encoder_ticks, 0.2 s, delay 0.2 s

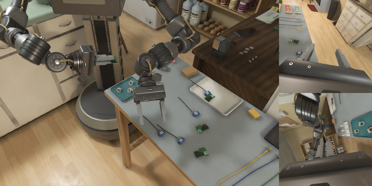R joints 71 -2 -66 62 -62 37 -53, 479 191 1023, -48 84 -25, 12 -22 -97, 6. L joints 40 43 -38 100 -24 -65 -96, 701 378 938, 84 21 -50, 28 -96 5, 70. Torso joints 720. Camera 1165 385 1572, -68 -8 -73, -10 99 -1
2858,2027,1298,2753,1348,2465,1447,6,2506,2538,1610,3187,1774,1313,950,70,720

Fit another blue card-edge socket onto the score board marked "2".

2858,2027,1298,2753,1348,2465,1447,0,2530,2518,1461,3122,1973,1153,970,70,720
